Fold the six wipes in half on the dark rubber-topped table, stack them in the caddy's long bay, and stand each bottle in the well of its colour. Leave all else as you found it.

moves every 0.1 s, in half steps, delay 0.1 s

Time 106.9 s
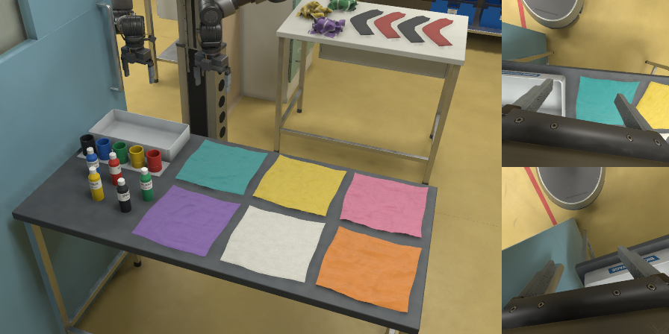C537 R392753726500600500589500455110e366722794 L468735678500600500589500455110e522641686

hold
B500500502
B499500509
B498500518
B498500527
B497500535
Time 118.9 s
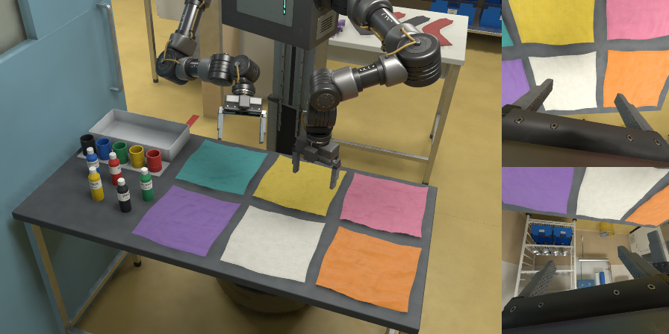C537 R498718572501562421598516514110e439705659 L548735549500600500581500441110e603642548

R573548596505404527500e415402457
R521586629524410531500e417396465
R462606649542424537500e422392470
R408608657551440543500e431390476
R368594653556456546500e441392480
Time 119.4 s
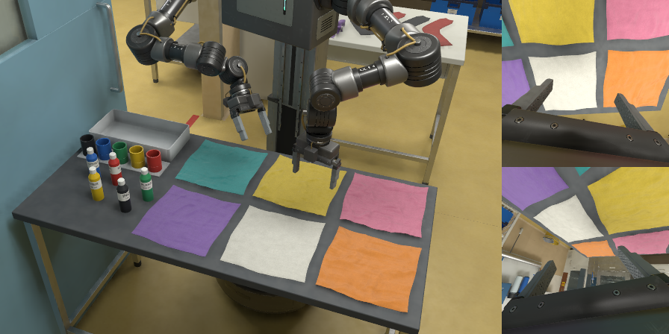C537 R506733599536576446557528577110e418681649 L548735549500600500581500441110e603642548

R341572644558470546500e452396486
R334546628556482546500e461410492
R346524608549492542500e471424494
R369508586538496536500e480438496
R402498562527500528500e489454496
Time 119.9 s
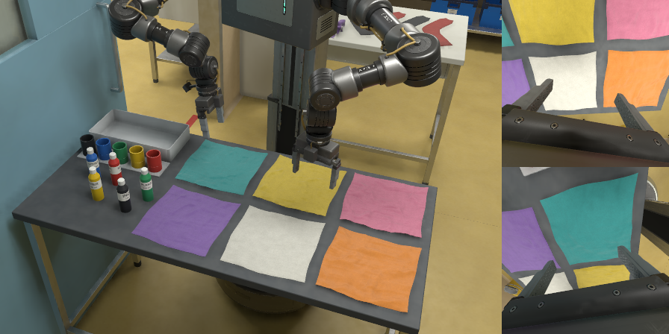C537 R466747632508599492533505594110e405655647 L548735549500600500581500441110e603642548

R442496537517500518500e493472496
R476498518
R493500505504500503500
hold
hold
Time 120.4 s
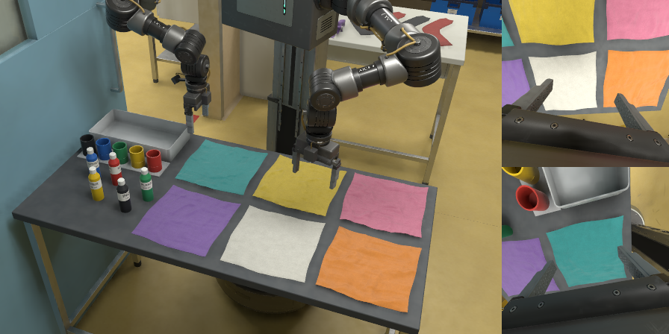C537 R458746636500600500533500594110e404652647 L548735549500600500581500441110e603642548

hold
R502500500500500500460 L494500509500504500460
R502500500500500500460 L486502520500510500460
R500500500500500500460 L477504534500516500460
R500500502500500500460 L468506547500522500460
R500500502500500500460 L460510559500530500467
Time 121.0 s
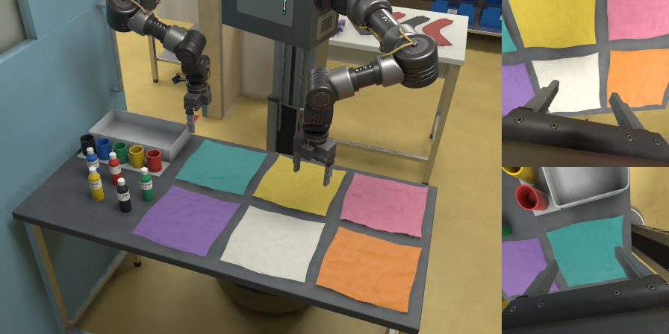C537 R459746636500600500533500594093e405652646 L545735552500600500577500437083e600642547

R500500502500500500472 L451510570500534500500e432504484
L448510575500536500500e413498485
L448510575500538500500e409502488
L448512577500538500500e405514493
R500498500 L448510577500538500500e403514497
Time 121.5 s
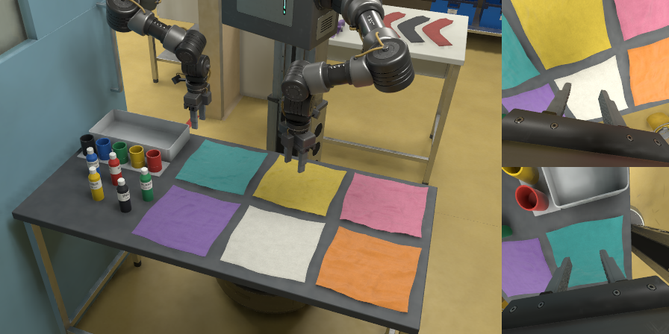C537 R458746637500600500533500594050e405652646 L534738569500600500556500417050e583644544

L448510577500538500500e391508503
L450512578502538500500e388502510
L448512575500536500500
L448510575500536500500
L448510577500538500500
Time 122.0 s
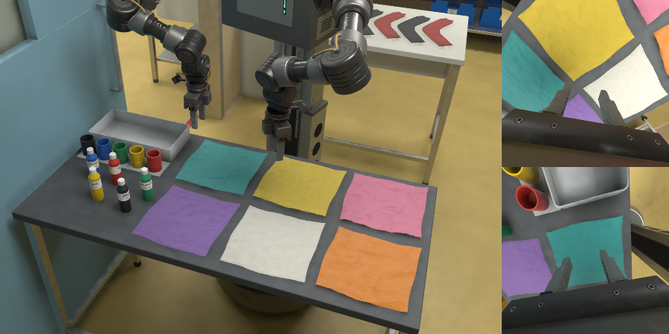C537 R458746636500600500533500594050e405652646 L520741590500600500524500403050e551647547

L448510577502538500500e390508539
L448510575500538500500e385496546
R500498500498500498500 L448510575500536500500e392498550
R500500502 L448512577500536500500
R500500502 L451510574500536500500
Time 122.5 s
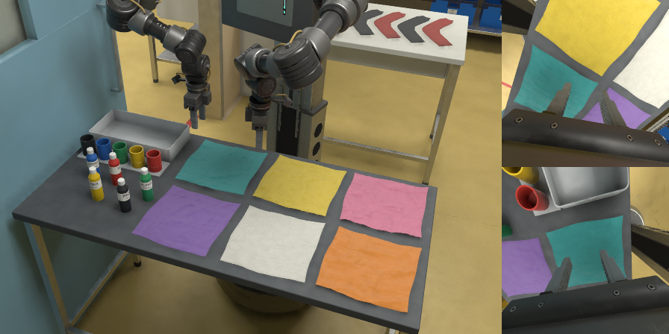C537 R458746636500600500533500594050e404652647 L508743607500600500495500400050e528649556

L457508565500532500500
L463508552500526500500
L474506540500520500500
L482504529500514500500
L489502516502508500500
